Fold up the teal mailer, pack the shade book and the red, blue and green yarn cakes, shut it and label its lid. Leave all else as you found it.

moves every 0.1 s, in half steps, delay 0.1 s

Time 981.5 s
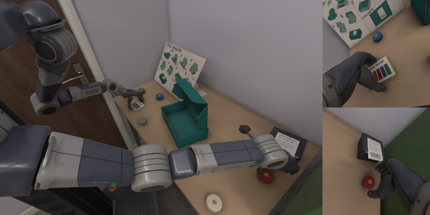C542 R584644316500600500595500531072t515504624i521590625m504590626r487591622l472591608e483584292 L438659442500600500426500433088t515504625i521402626m504402625r487401621l473401605e360592377

Li500511500m500512501r500512500l500510503
Lt500491499i500509499m500505500r500505500l500508501
Lt500502500i500504500m501500500r500505500l500505500
Lt500495500i500501500m500501499r500501500
Lt500487500i500504500m500503499r500501500
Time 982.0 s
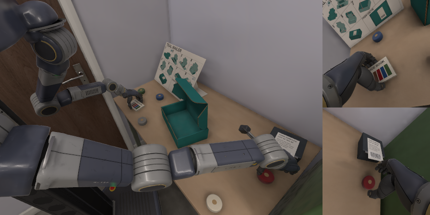C542 R584644316500600500595500531072t515504624i521590625m504590626r487591622l472591608e483584292 L438659442500600500426500433069t515497624i521414625m504413625r487415622l473415609e360592377

Lt500480499i499506500m500505499r500501500
L500476498t500483500i499508500m500504500
L500434498t500482499i500511500m500507500l500503500
L500404498e485488504
L503398494e489490509
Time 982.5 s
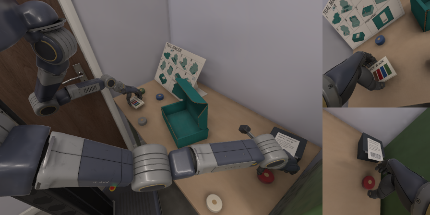C542 R584644316500600500595500531072t515504624i521590625m504590626r487591622l472591608e483584292 L439649442500600500426500433065t516494625i521414625m504414625r487414622l473417609e359591377

L522418478500504500500e503504510
L551454455500510500500e519518512
L573480441500514500500
L579492436500516500500
L577496436500516500500
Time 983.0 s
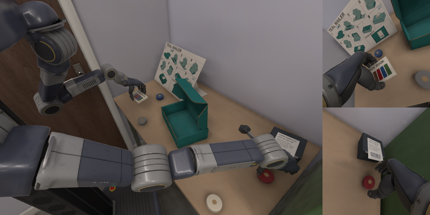C542 R584644316500600500595500530072t515504624i521590625m504590626r487591622l472591608e483584292 L453634431500600500420500440065t516494625i521414625m504414625r487414622l473418609e363594380

L577498436498516500500
L577498436498516498500
L577498436500514498500
L577498438500514500500
L577496436500516500500
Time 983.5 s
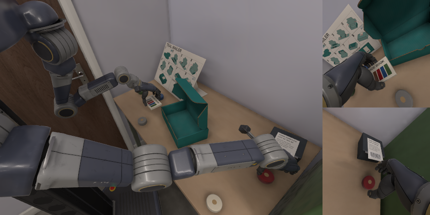C542 R584644316500600500595500531072t515504624i521590625m504590626r487591622l472591608e483584292 L473634415500600500413500451065t516494625i521414625m504414625r487414622l473418609e375601382

L577496436500516498500
L577498436500516498500
L577500438500516500500t499481499r501503500
L577500438500516500500
L570520451500512500500
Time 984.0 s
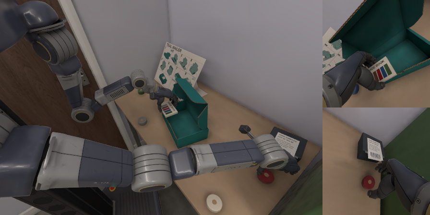C542 R584644316500600500595500530072t515504624i521590625m504590626r487591622l472591608e483584292 L495634398500600500406500465065t515494625i521414625m504414625r487414622l473418609e395608379

L559554478500506498500
L541580496
L520592504
L506580505
L498552504
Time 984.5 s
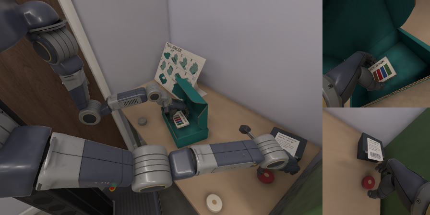C542 R584644316500600500595500530072t515504624i521590625m504590626r487591622l472591608e483584292 L508652394500600500405500470065t515494625i521414625m504414625r488414622l473419609e406609375

L496526502t500491500i500505500m500503500r500501500
L496510502500500500500t501500500i500500501m500501500r500500501
Lt500501500i500498500m500499500r500498500l500498500
Lt500502500i500497500m500497500r500497500l500497500
Lt500503500i500496500m500496500r500496499l500495500
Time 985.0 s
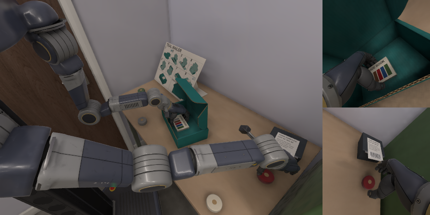C542 R584644315500600500595500530072t515504624i521590625m504590626r487591622l472591608e483584292 L508658394500600500405500470069t516497624i521412626m504412625r488412622l473417609e405609375

Lt500504500i500495500m500494500r500494500l500492499
Lt500503500l500490498
hold
hold
Lt500499500
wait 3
R494532499 L498456498
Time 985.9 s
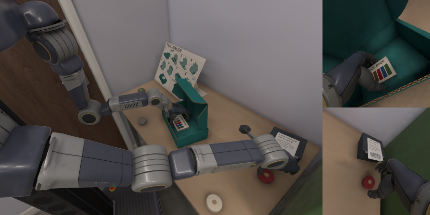C542 R584644316500600500595500531072t515504624i521590625m504590626r487591622l472591608e483584292 L507658394500600500405500470078t515500624i521407626m504407625r487406622l473405607e405609375

R492564501500498500500 L496414498t500497500i500502500m500503500r500503500l500502501
R492564501 L483400494t500496500i500501500m500501500
R496544500 L466410496500498500500t500498500i500501500m500503500l500501500
R496522500 L449438523500492500500t500495500i500501500l500501501
R498504500 L438468552500486500500t500490500i499505500m500503500
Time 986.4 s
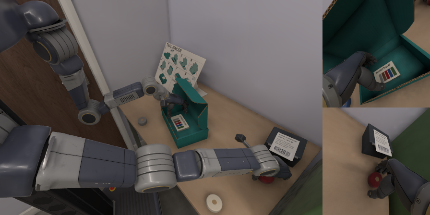C542 R583657316500600500595500531072t515504624i521590625m504590626r487591622l472591608e486582291 L504638393500600500405500469073t516497624i521408626m504408625r488409622l473407608e404609375

L432488569500482502500t499501500i500501500m501500500
L434500575500480502500
R496498500 L437504578500480500500m500499500e459492512
L439502580500482500500t500502500
L439502580500484500500
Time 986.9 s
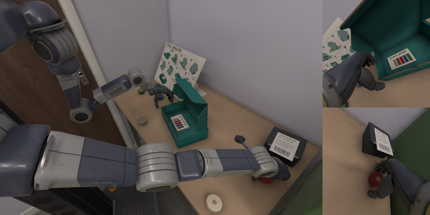C542 R583658316500600500595500531072t515504624i521590625m504590626r487591622l472591608e487581291 L487635412500600500411500454071t515496625i521410626m505410625r488409622l473408608e392607379

L441502580500484500500
L443502580500486500500
L445502583502486500500
L447502585502488500500
L447502585500488500500
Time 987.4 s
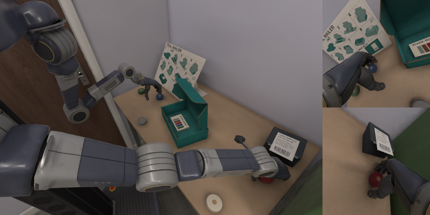C542 R583658316500600500595500531072t515504624i521590625m504590626r487591622l472591608e487581291 L471635434500600500419500441072t515497625i521410626m504410625r487409622l473408608e389606376

L447502585500488500500
L449502585502488500500
L449502585502488502500
L447502583500488502500
L449500583500490500500
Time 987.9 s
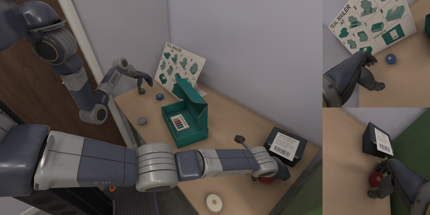C542 R583658316500600500595500531072t515504624i521590625m504590626r487591622l472591608e487581291 L457636458500600500426500432072t515497625i521410626m504410625r487409622l473408608e415608372

L449504583502490500500
L457528568502492502500e549480553
L469548547502494502500e521488532
L484536522e505496513
L493512505
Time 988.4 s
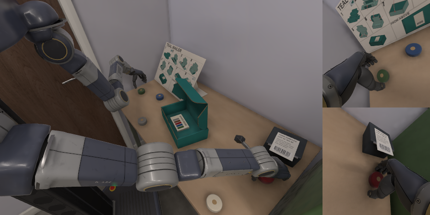C542 R583658316500600500595500531072t515504624i521590625m504590626r487591622l472591608e487581291 L445642478500600499432500427072t515497625i521410626m504410625r487409622l473408608e435603386

hold
hold
Rt500506500i500495500m500496500r500496500l500495501
Rt500514500i500487500m500488500r500488500l500488501
Ri500487500m500488500r500488500l500489500
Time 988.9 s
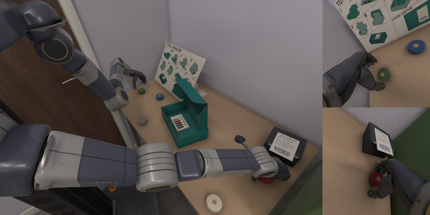C542 R583658316500600500595500531070t515505624i521589625m504590626r487590622l473590609e487580291 L445644479500600500432500426072t515497625i521410626m504410625r487409622l473408608e435603387

Rt500512500i500488500m500488500r500488500
Rt500499500i500496500m500498499r500494500l500497499
Rt500503500i499500500
Rt501509499i499499500
Rt501512499i499498500m501499500
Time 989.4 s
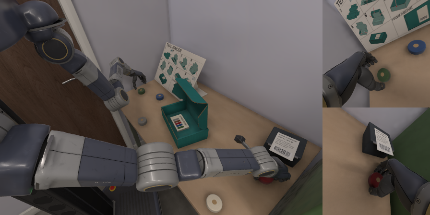C542 R583658316500600500595500531050t515514624i521577625m504580625r487575622l473577609e487580291 L445644479500600500432500426072t515497625i521410626m504410625r487409622l473408608e435603386

R496492498i500496500m501497500
R498460498t500510499i500492499m500493500r500497500l500497500
R496424498m500493499
R492406499t499510499i500492499m500493499r500497500
R488406503t499511498m500495499
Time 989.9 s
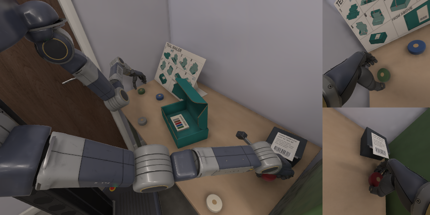C542 R583649316501600500595499531046t515517624i521577625m504579626r487573622l473575609e483584292 L445644479500600500432500426072t515497625i521410626m504410625r487409622l473408608e435603386

R465428512
R433458525
R414482533
R408492537 L498498498
R408498537
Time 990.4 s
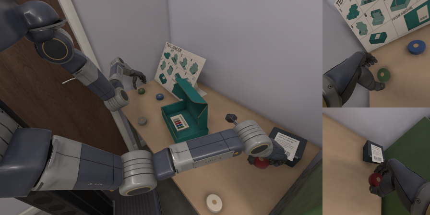C542 R568633322501600500595499531044t515518624i521576625m504578625r487572622l473574609e466597294 L445644479500600500432500426072t515497625i521410626m504410625r487409622l473408608e435603386

R408500537
R408500537
R408498535
R408498535
R408498537
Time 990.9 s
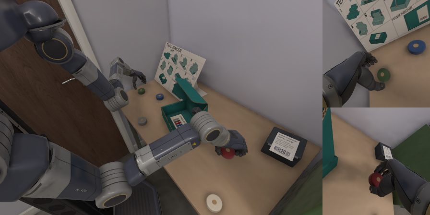C542 R545633331501600500595499531043t515518624i521575625m504578625r487572622l473574609e452604291 L445644479500600500433500426072t515497625i521410626m504410625r487409622l473408608e435603386

R410496537
R410496537
R411496539
R413494543
R416492549
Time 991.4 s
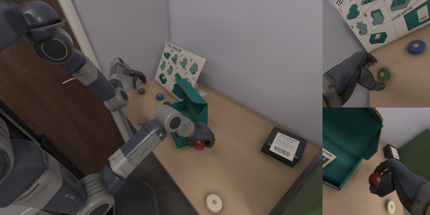C542 R520632342501600500595499531043t514518624i521575625m504578625r487572622l473574609e439607285 L445644479500600500432500426072t515497625i521410626m504410625r487409622l473408608e435603386

R422492556
R446496569
R477504582
R507514587500500502500
R530524582
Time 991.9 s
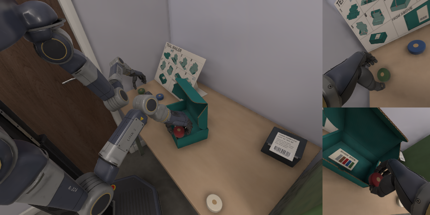C542 R503631360501600500595499531043t514518624i521575625m504578625r487572622l473574609e439607288 L444644478500600500433500426072t515497625i521410626m504410625r487409622l473408608e435603386

R540544559
R541568532
R529584513
R516588502
R506570497
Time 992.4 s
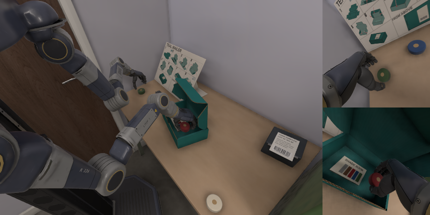C542 R512646375500600499595501531043t514518624i521575625m504578625r487572622l473574609e446603299 L445644479500600500432500426072t515497625i521410626m504410625r487409622l473408608e435603386

R500542496t501508499i500496499
R498518496t500503500i500498500m500499500
Rt500499500i500501500m500501500r500501500l500501500
Rt500498500i500502500m500502500r500502500l500502500
Rt500497500i500503500m500503500r500504500l500504500
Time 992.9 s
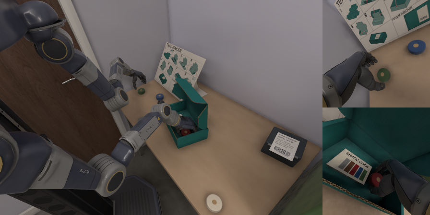C542 R513657375500600500595500531045t515517624i521576625m504578626r487572622l473574609e447603299 L445644479500600500432500426072t515497625i521410626m504410625r487409622l473408608e435603386

Rt500497500i500504500m500504500r500505500l500505500
Rt500493500i500508500m500507500r500512500l500512500
Rm500504500
hold
hold
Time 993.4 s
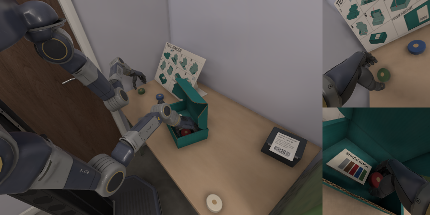C542 R513657375500600500595500531059t514510624i521584625m504585626r487584622l473587609e447603299 L445644479500600500432500426072t515497625i521410626m504410625r487409622l473408608e435603386

hold
hold
hold
Rl499500500
R500498498
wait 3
R498458498 L498532500500498500500
R494418497500502500500 L496564500500496500500
R483406494 L496564500
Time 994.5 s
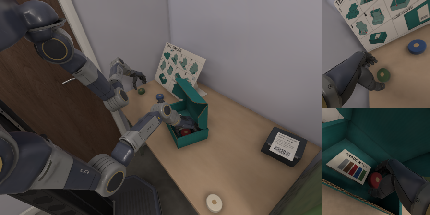C542 R513653375500600500595500531062t515508624i521585625m504585626r487586622l472588609e447603299 L445647479500600500433500426072t515497625i521410626m504410625r487409622l473408608e434603386

R467414484502500500500e484506496 L498546500
R455430465508498503500 L498522498
R450446444514496505500
R447460430519494508500 L498498496
R450470424523494510500t500505500i500496500m500496500r501496500l500495500
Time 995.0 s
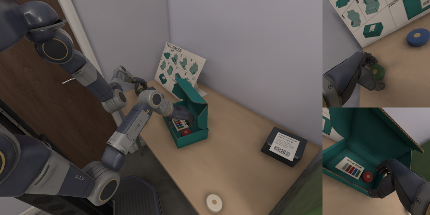C542 R504632368498600506595500531062t515508624i521585625m504585626r487586622l472588609e441606292 L444658479500600500434500425072t515497625i521410626m504410625r487409622l473408608e432604385

R468472420527492513500t500513500i500488500m500488500r501488500l500488500
R496468423529492513500i500488500m500488500r500488500l500488500
R537468438529492511500t500511500i500489500m500489500r500489500l500490500
R569472455527494509500t501502500i500499500m500499500l500495500
R586474469523494508500i500497500m500497500
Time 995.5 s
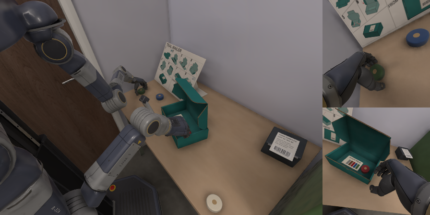C542 R500623349487594530592501538037t515521624i521573625m504572626r488573622l472575609e431609276 L444658479500600500434500425072t515497625i521410626m504410625r487409622l473408608e432604385

R589478477519494508500i500499500l500499500
R591478479519496508500t500504499i500496499m500497499r500499500
R584480481517496508500t500502500i500498500m500499500
R552488487510498503500t500502500m500499500
Rt500505500i500497500m500498500
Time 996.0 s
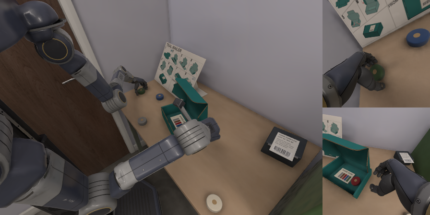C542 R525617344477585547590500543031t515523624i521569625m504569625r488570622l472572609e446606287 L444658479500600500434500425072t515497625i521410626m504410625r487409622l473408608e432604385

R496498498t500501500i500499500m500499500
Ri500501500m500501500
hold
hold
R498502500
